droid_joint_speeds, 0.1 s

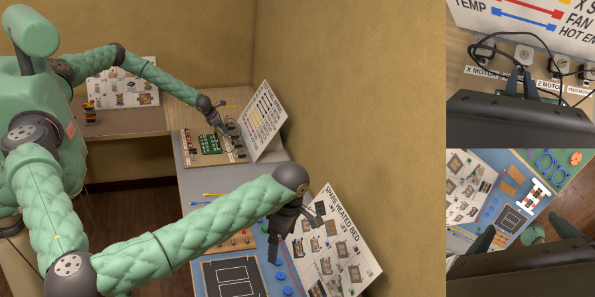R joints 98 75 -90 97 -87 97 -117, 729 -595 434, 0 0 -100, -65 -76 0, 110. L joints 62 69 -90 94 51 -36 45, 815 559 65, 58 0 -82, -1 -100 0, 14. Torso joints 813. Base. Camera 423 -1307 1246, 17 81 -56, 98 -19 2

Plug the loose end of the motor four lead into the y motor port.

[0.00, 0.00, 0.00, 0.00, 0.00, 0.00, 0.00, 0.00, 0.00, -0.06, 0.00, -0.09, 0.03, 0.01, -0.04, 1.00, -0.001, 0.000, 0.000, 0.00]
